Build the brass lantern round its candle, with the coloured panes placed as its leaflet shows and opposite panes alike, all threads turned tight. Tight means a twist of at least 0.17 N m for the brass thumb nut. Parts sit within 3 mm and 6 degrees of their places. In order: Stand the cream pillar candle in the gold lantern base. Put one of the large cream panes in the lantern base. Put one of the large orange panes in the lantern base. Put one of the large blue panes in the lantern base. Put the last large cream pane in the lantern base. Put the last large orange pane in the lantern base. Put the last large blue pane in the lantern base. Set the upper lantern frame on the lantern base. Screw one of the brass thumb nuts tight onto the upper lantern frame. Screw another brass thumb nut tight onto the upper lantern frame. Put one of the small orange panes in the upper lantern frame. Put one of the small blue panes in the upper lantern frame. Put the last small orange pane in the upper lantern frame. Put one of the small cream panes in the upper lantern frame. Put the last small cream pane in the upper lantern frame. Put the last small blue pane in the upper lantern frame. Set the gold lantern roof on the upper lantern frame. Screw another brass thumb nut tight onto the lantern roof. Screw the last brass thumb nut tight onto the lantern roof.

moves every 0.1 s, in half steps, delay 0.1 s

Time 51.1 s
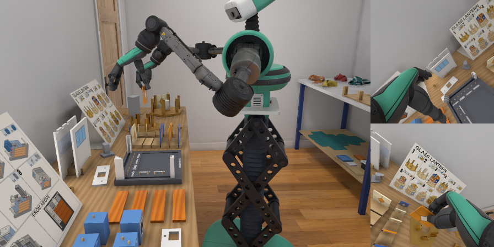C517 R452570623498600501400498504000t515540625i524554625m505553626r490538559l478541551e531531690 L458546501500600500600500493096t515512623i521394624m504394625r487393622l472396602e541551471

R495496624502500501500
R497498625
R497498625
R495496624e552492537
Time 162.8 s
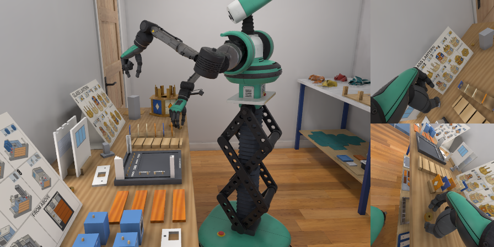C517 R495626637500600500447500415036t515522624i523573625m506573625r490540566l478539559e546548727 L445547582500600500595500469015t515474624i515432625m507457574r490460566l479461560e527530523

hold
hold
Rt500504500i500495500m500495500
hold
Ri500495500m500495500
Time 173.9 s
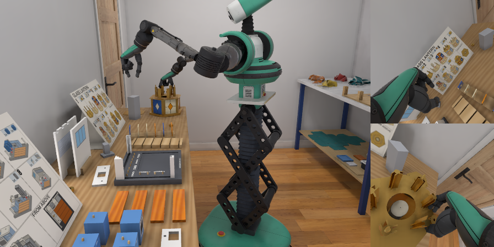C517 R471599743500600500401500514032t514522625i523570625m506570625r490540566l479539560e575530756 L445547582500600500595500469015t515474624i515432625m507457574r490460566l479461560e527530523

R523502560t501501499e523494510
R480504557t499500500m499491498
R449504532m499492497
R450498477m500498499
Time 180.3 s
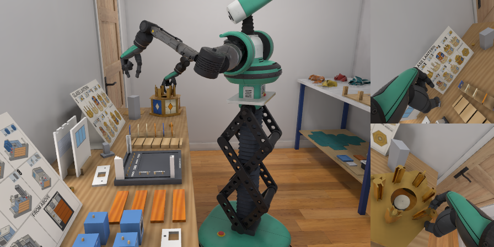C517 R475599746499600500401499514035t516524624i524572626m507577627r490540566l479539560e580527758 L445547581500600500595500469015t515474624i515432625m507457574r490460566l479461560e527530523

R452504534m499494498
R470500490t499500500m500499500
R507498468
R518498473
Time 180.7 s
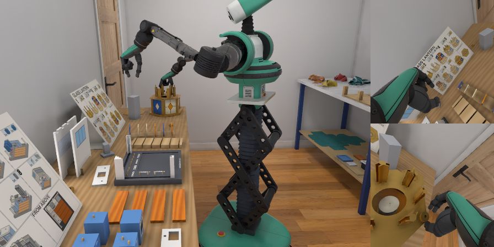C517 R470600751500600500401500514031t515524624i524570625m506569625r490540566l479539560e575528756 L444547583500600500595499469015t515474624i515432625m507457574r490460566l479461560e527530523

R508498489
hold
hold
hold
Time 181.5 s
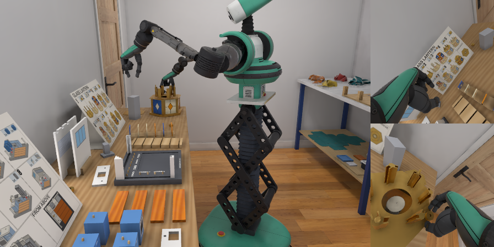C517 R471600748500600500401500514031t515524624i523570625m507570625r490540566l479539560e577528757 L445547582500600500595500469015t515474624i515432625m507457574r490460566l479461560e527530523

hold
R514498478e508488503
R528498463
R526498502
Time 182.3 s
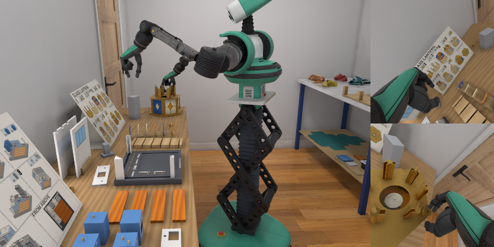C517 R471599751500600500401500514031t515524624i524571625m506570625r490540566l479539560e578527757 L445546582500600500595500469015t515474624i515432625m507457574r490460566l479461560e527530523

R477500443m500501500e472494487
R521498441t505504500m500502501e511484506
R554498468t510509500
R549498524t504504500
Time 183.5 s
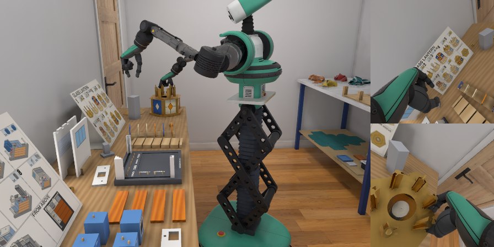C517 R471599743500600500401500514032t514522625i523570625m506569626r490540566l479539560e574526755 L445547582500600500595500469015t515474624i515432625m507457574r490460566l479461560e527530523

R521500558t500501500
R479504559m499493498
R447504531m499492498e451506479
R450500477m500498500e448496476
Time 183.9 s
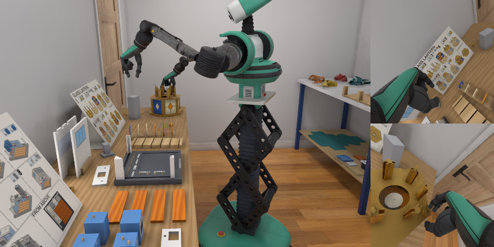C517 R471600751500600500401500514031t515524624i524571625m506570625r490540566l479539560e578527757 L445546582500600500595500469015t515474624i515432625m507457574r490460566l479461560e527530523

R477498440
R521496441t505503500m500501500
R552496467t511508500m500501500
R549498524t504504499
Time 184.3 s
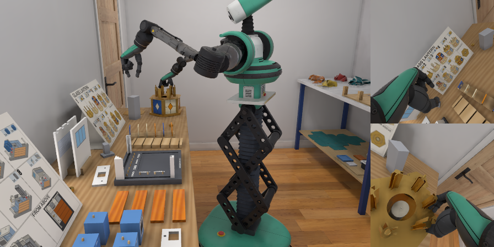C517 R471600743500600500401500514032t514522625i523570625m506569625r490540566l479539560e574526755 L445547582500600500595500469015t515474624i515432625m507457574r490460566l479461560e527530523

R521500558t500501500
R479504559m499493498e483500492
R447504531m499493498
R450500477m500498500
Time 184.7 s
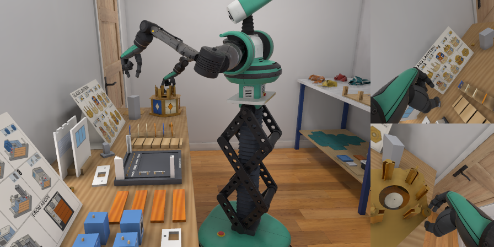C517 R471600751500600500401500514031t515524624i524571625m506570625r490540566l479539560e578526757 L445546582500600500595500469015t515474624i515432625m507457574r490460566l479461560e527530523

R478500439m500500501
R521496441
R552498467t510508500m500501500
R549500524e547490520
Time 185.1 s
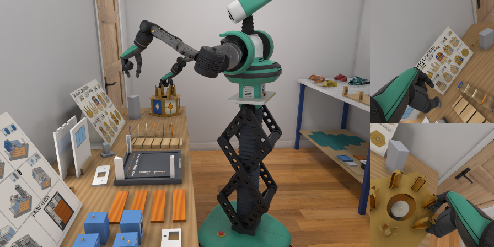C517 R471599743500600500401500514032t514522625i523570625m506570626r490540566l479539560e574526755 L445547582500600500595499469015t515474624i515432625m507457574r490460566l479461560e527530523

R521500558t501501499
R479502559t499500500m499493498
R447504531m499492498
R450500477m500498500
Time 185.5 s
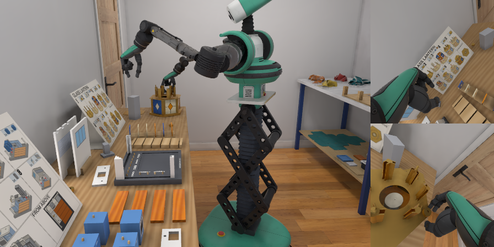C517 R471600751500600500401500514031t515524624i524571625m506570625r490540566l479539560e578525757 L445546582500600500595500469015t515474624i515432625m507457574r490460566l479461560e527530523

R477500440
R520496443m500501500e511488506
R552494467t510508500e544486521
R550498523t504504499e549494521
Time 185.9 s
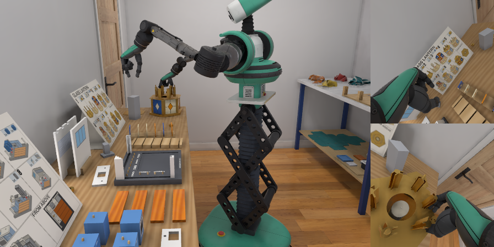C517 R471600743500600500401500514032t514522625i523570625m506569625r490540566l479539560e573525755 L445547582500600500595499469015t515474624i515432625m507457574r490460566l479461560e527530523

R521500558t501501500e524502511
R479504559m499493499e485506494
R450506537t499499500m499491498e451506479
R469500494m500498500e468500486
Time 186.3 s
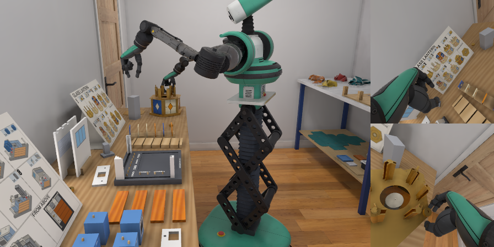C517 R472600751500600500401500514031t516524625i524571625m506570625r490540566l479539560e578525757 L445547582500600500595500469015t515474624i515432625m507457574r490460566l479461560e527530523

R504498468
R517498470
Rm500501500
hold
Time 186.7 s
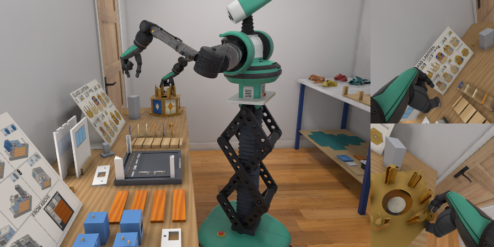C517 R471599747500600500401500514031t515523624i523570625m506569625r490540566l479539560e575524756 L445547582500600500595500469015t515474624i515432625m507457574r490460566l479461560e527530523

R499502502
hold
hold
R516498479
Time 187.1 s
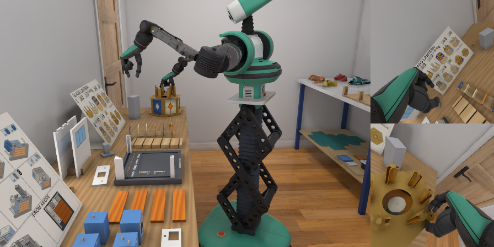C517 R471600747500600500401500514031t515524624i523570625m506570625r490540566l479539560e575524756 L444547582500600500595500469015t515474624i515432625m507457574r490460566l479461560e527530523

R530498467
R527498508
R512500551m500495499
R478502553m499491498
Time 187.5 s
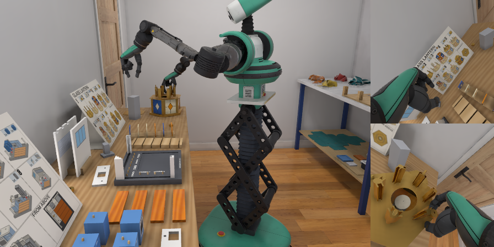C517 R475599746499600500401499514036t515524624i524570625m507578627r490540566l479539560e579524757 L444547582500600500595500469015t515474624i515432625m507457574r490460566l479461560e527530523

R448502533m500491498e450502477
R450500480m500498500
R477498443m500501500
R521498441t505504500
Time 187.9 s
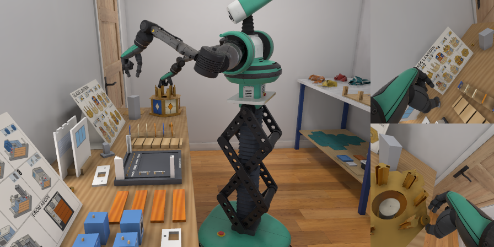C517 R467600749500600500401500515035t507519624i524570625m506568625r490540566l479539560e572525754 L445546583500600500595500469015t515474624i515432625m507457574r490460566l479461560e527530523

R550498460t513506501
R531496506t506505500
R494498531t501501500
R483492530
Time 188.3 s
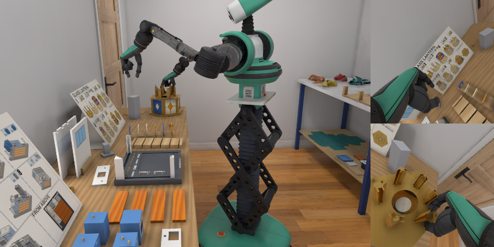C517 R473599744500600500401499514031t516524624i523570625m506572625r490540566l479539560e577524756 L445547582500600500595500469015t515474624i515432625m507457574r490460566l479461560e527530523

R490482513
R499474502
R502474497t499500500e504484501
R502482497
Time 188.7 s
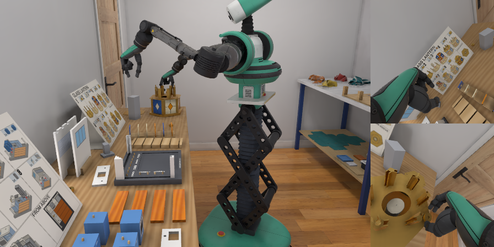C517 R471596747500600500401500514031t516524624i523570625m506570625r490540566l479539560e576523756 L444547582500600500595499469015t515474624i515432625m507457574r490460566l479461560e527530523

hold
hold
hold
hold
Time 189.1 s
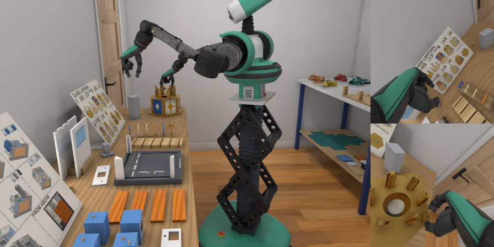C517 R471594747500600500401500514031t515524624i523570625m506570625r490540566l479539560e576522756 L445547582500600500595500469015t515474624i515432625m507457574r490460566l479461560e527530523

R500498500
Rt500496501i500506502m500496498
Rt500485502i498517503m499484487
Rt500474501i496528501m499474467
Rt500470498i495528497m500480462
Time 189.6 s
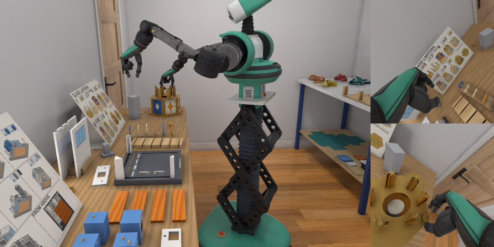C517 R471594747500600500401500514036t515519625i523577627m506564621r490540566l479539560e576522756 L445547582500600500595500469015t515474624i515432625m507457574r490460566l479461560e527530523

Rt500477497i494519496m501491469
Ri495509497m501499481
hold
Rm500500495
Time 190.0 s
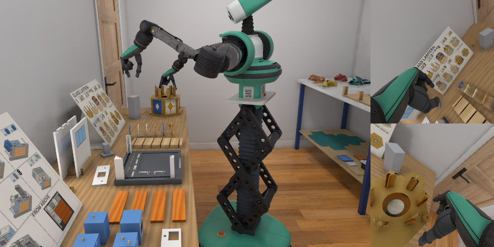C517 R471594747500600500401500514070t515489623i516604624m506544580r490540566l479539560e576522756 L445547582500600500595500469015t515474624i515432625m507457574r490460566l479461560e527530523

Rt500507501i500497501
R500502500t500513502i500492502
R500504500t500516501i500489501
R500504500t500513500i500486500
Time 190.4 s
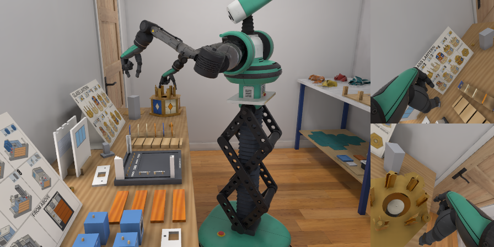C517 R471594747500600500401500514064t515494624i515602625m506544575r490540566l479539560e576522756 L445547582500600500595500469015t515474624i515432625m507457574r490460566l479461560e527530523

R500504500t500511500i500489500
R502504501t500512500i500488500
R502504501t500515500i500487500
R500504500t500513500i500488500
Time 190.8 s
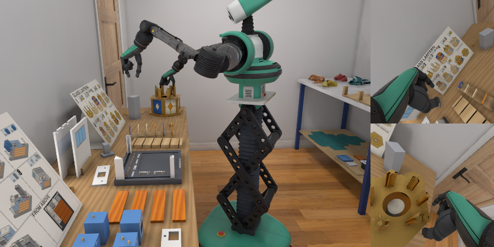C517 R471596747500600500401500514040t515510624i515586625m506544575r490540566l479539560e576522756 L445547582500600500595500469015t515474624i515432625m507457574r490460566l479461560e527530523

R499504502t500509500i500488500
R500504500t500501500i500496500m500500499
R500504500t501512497i501486497m500500497r500500498l500500498
R502504501t500501500i499497500m500499500r500499500l499500500
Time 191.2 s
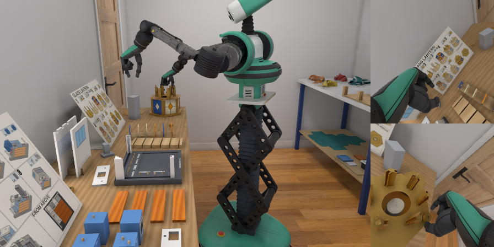C517 R471596747500600500401500514020t515523624i515572625m506544574r490540566l479539560e576523756 L445547582500600500595500469015t515474624i515432625m507457574r490460566l479461560e527530523

R502504501t501507499i501493499m500499500r500500499l500500499
R502504501t501514496i502486496m500500498r500501498l500501498
R500504500500498500500t500497501i500502501m500501501r500500501l501500501
R500504500500484500500
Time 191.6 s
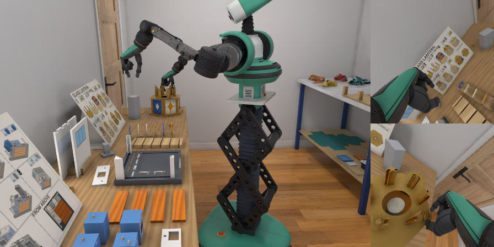C517 R471597748500600500401500514007t516531623i516563624m506543573r490540565l478539558e576523756 L445547582500600500595500469015t515474624i515432625m507457574r490460566l479461560e527530523

R500504500500468500500i498511503r500500502l500500502
R500506503500462500500
R500506503500460500500
R500504503500460500500
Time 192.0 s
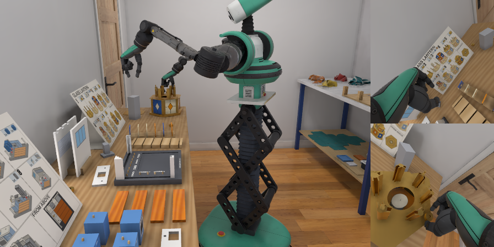C517 R471599748500600500400500495017t515524625i515569626m506544574r490540566l479539560e576526756 L445547582500600500595500469015t515474624i515432625m507457574r490460566l479461560e527530523

R499504502500460500500
R499504502500460500500
R499504502502464501500
R500502500500476503500
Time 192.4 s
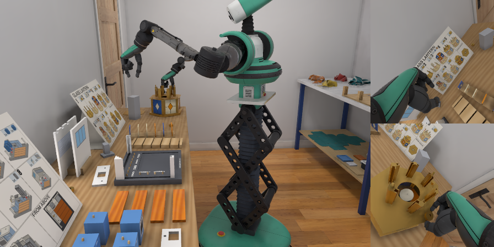C517 R471600748500600500406500466017t515524625i515569626m506544574r490540566l478540560e574532755 L445546582500600500595500469015t515474624i515432625m507457574r490460566l479461560e527530523

hold
hold
hold
hold
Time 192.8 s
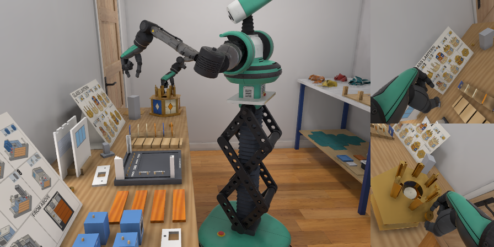C517 R471600748499600500410499456017t515524625i515569626m506544574r490540566l478540560e573534755 L445546582500600500595500469015t515474624i515432625m507457574r490460566l479461560e527530523

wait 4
R500500500500502500500t500507500i500494500
R501500498
R501500498501502498500t500507500i500494500
Rt500501500i500494500
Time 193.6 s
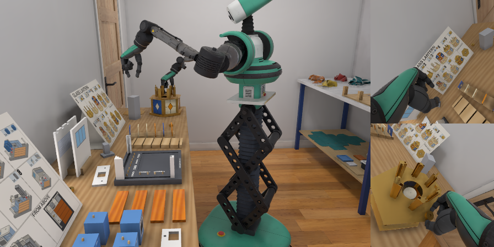C517 R471600748499600500410499457012t515528625i515565626m506544574r490540566l478540560e574534755 L445547582500600500595500469015t515474624i515432625m507457574r490460566l479461560e527530523

Rt501513496i502487496m500500499r500500499l501500499
Rt503525491i504477491m500500497r500500497l501500497
Rt504535485i506469485
Rm500500497r500500497
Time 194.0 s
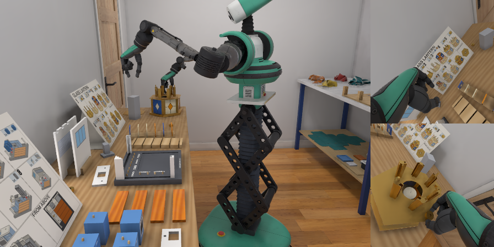C517 R471600748500600501409500458009t514530625i515563626m506544573r490540565l479540559e573534755 L445547582500600500595500469015t515474624i515432625m507457574r490460566l479461560e527530523

Ri506470486m500500497r500500497l500500498
Rm500500497l500500498
Rt506531487m500500497r500500497l500500498
R501498496m500500497r500500497l501501498
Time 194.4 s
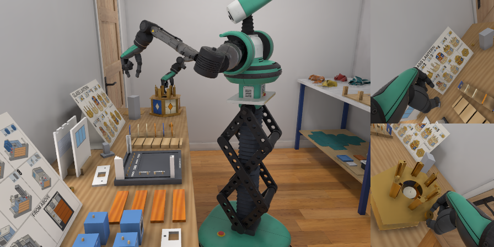C517 R471600748500600500409500458007t513532624i515562625m506544569r490540561l479540555e573534755 L445547582500600500595500469015t515474624i515432625m507457574r490460566l479461560e527530523

Rt505524491i504476490m500500498r500500498l500500498
Rt501509498i501492498m500500501r500500501l500500501
Rt500499500i500501500
Rt500499500i500501500
Rt500499500i500501500
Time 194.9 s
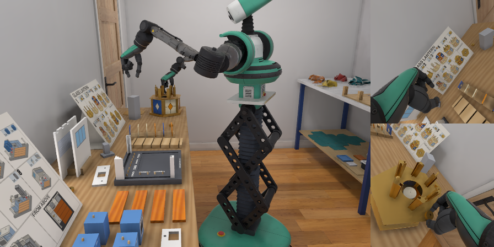C517 R471600748500600500409500458009t512530624i515563626m506544568r490540560l479540555e573533755 L445546582500600500595500469015t515474624i515432625m507457574r490460566l479461560e527530523

Rt501499500i500502500
Rt501495500i500505500m500500501r500500501l500500501
Rt503492499i500508499m500499503r500500502l500500502
Ri500505500m500499504
Rt502497500r500500502l500500502
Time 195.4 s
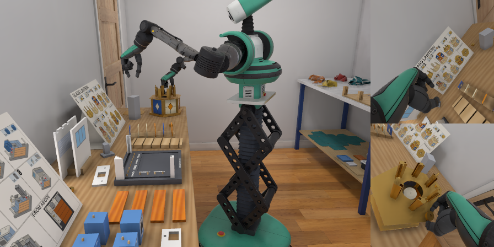C517 R471600748500600500409500458017t513524624i515569625m506544570r490540562l478540556e573533755 L445547582500600500595500469015t515474624i515432625m507457574r490460566l479461560e527530523

Rt501500500m500500502r500500502l500500502
Rm500500502r500500502
Rr500500502
Rl501499501
Rt500501501
R500498500500504500500i500498500
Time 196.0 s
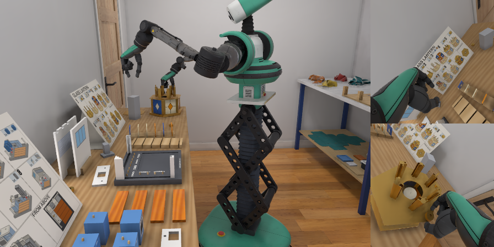C517 R471600748500600500409500458021t515522624i515572626m507543574r490540566l479539559e573533755 L445547582500600500595500469015t515474624i515432625m507457574r490460566l479461560e527530523

R500498500499520502500t500502500i500496499e504482505
R501500498499540502500t501508498i501490498m500500498r500500499l500500499
R503498500500548500500t500502500i500499500m499500500r500500501l500501500
R503498500498546499500l500500501
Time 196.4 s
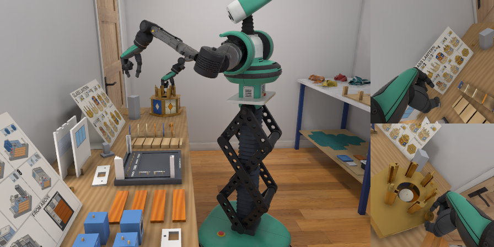C517 R471600748500600500403500476013t516526624i516565624m507543573r490540565l479539559e575530756 L445546582500600500595500469015t515474624i515432625m507457574r490460566l479461560e527530523

R498498499500528500500m500500501l500500501
R498500499500510500500
hold
hold
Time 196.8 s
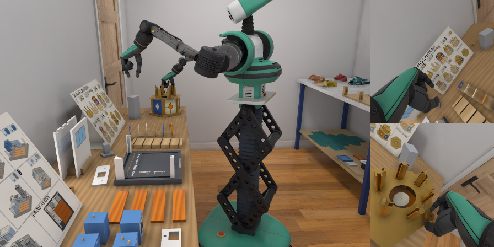C517 R471600747500600500400500493017t515524625i515569625m506543574r490540567l479539560e576526756 L445547582500600500595500469015t515474624i515432625m507457574r490460566l479461560e527530523

hold
hold
R503500500
hold
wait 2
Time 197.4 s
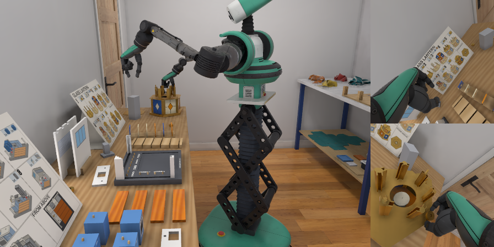C517 R471600748500600500400500493017t515524625i515569625m506543574r490540567l479539560e576526756 L445547582500600500595500469015t515474624i515432625m507457574r490460566l479461560e527530523

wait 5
Rt500507500i500495500
R500500503
Rt500506500i500495500
Rt500500499i500495500
Rt500507498i500494498r500500499l500500499
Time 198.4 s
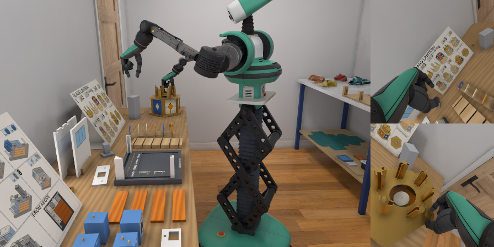C517 R471600748500600500400500493010t516529625i515565626m506543574r490540567l479539560e576526756 L445546582500600500595500469015t515474624i515432625m507457574r490460566l479461560e527530523

Rt501519494i502482494m500500498r500500497l500500498
Rt503531488i505472487m500500497l501500497
R500498500t503533486i506470486m500500497r500500497
Rm500500497r500500497l501501497
Rm500500497
